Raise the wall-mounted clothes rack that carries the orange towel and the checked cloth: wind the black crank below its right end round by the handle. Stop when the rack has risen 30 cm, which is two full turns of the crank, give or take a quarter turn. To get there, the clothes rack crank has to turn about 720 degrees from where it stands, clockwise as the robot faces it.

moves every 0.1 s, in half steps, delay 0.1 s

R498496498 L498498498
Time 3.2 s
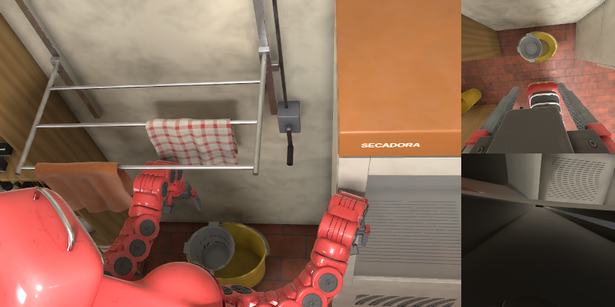C557 R528844382500600500600500492080e507781337 L403863427500600500600500492080e391791379

R498500498 L498500498
R498510498e498514504 L498510498e498514502
R496526498e498530504 L498526498e498528504
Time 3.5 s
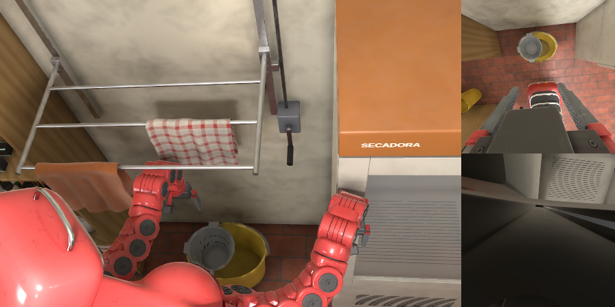C557 R528844382500600500600500492080e508781337 L403863427500600500600500492080e391791379

R496542498e498546502 L498542498e496544504
R498556498e498558504 L498556498e496554504
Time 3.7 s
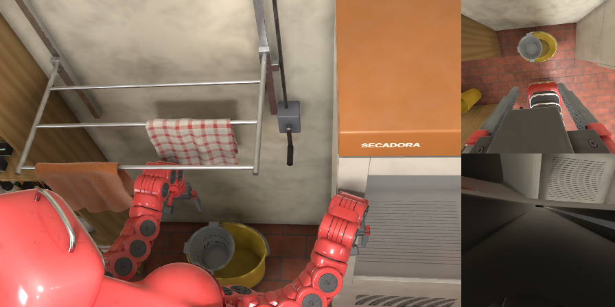C557 R528845381500600500600500492080e507783337 L403864427500600500600500492080e391792379

R498562498e496560504 L498562498e494558504
R498562498e498562502 L498562498e494560504
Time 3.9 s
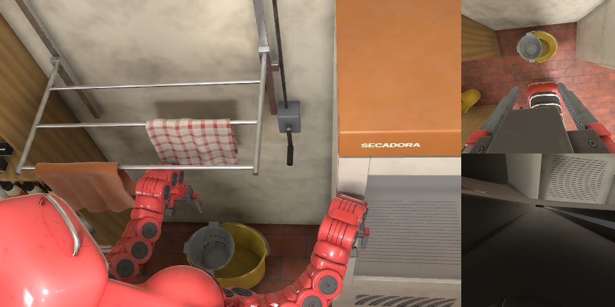C557 R528850381500600500600500492080e507787337 L403869427500600500600500492080e391796379

R498558498e498560502 L498558498e496560504
R498558498e498562502 L496558498e496562504
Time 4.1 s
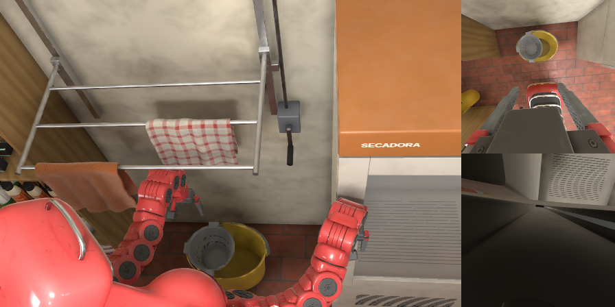C557 R528855381500600500600500492080e507792337 L403874427500600500600500492080e391801379

R498560498e498562504 L498560500e498564504
R498556498e498560504 L498556500e498560504
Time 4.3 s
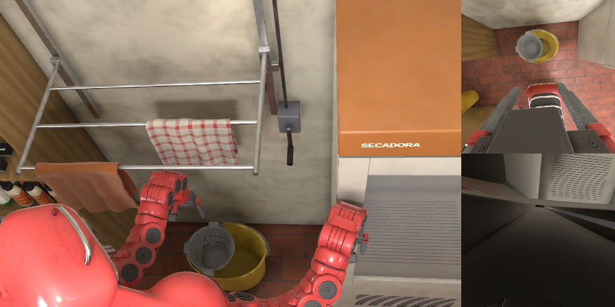C557 R528860381500600500600500492080e507797337 L403879427500600500600500492080e391806379

R498556498e498560504 L498556500e496558504
R498554498e500560504 L498556498e498558502
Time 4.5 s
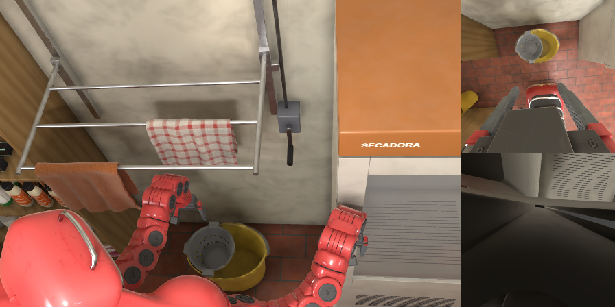C557 R528865381500600500600500492080e507802337 L403884427500600500600500492080e391811379

R498552498e498556504 L498554496e496556502
R498550498e500556504 L498552498e498556502
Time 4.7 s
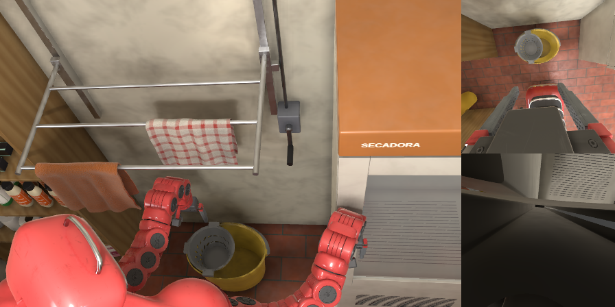C557 R528870381500600500600500492080e507806337 L403888427500600500600500492080e391815379

R498552498e500558502 L498554498e496556504
R496548498e500556502 L498550498e500556502
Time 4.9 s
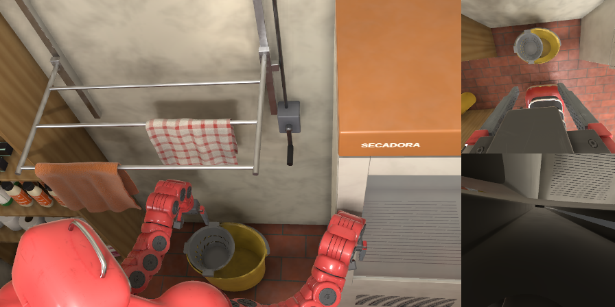C557 R528874381500600500600500492080e507811337 L403893427500600500600500492080e391820379

R498538498e500546504 L498538498e500548502
R498522498e502530504 L498522498
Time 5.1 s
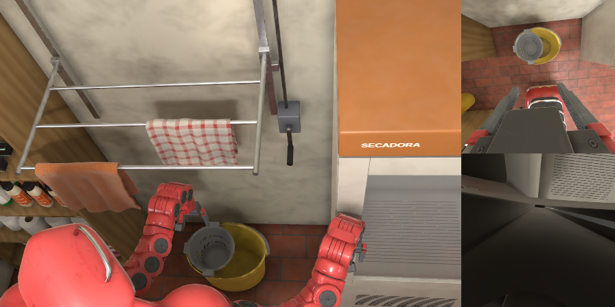C557 R528878381500600500600500492080e507815337 L403897427500600500600500492080e391824379

L498510498
hold
